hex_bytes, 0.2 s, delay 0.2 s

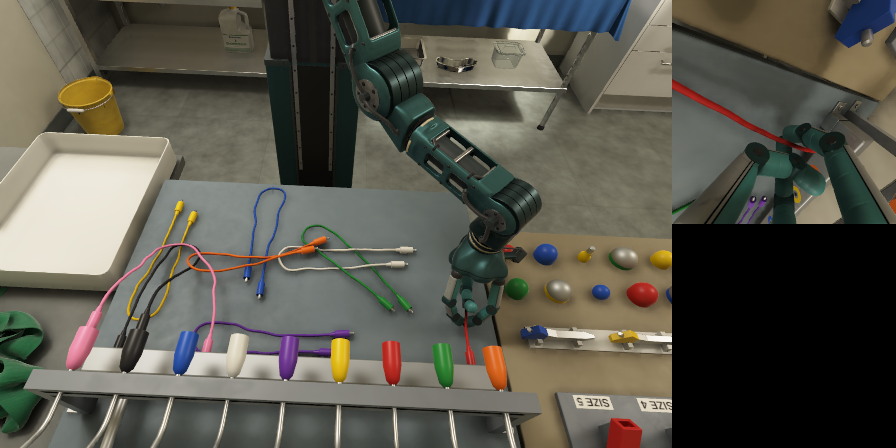R 247 639 286, -9 84 -53, -15 -54 -83, 13, tips 0 30 106, 6 4 151, -6 4 151. Base. Camera 1526, 2 79 61, 100 -3 0

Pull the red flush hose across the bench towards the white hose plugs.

8296E06DC800800800FFF800800800800800800800800800800800800
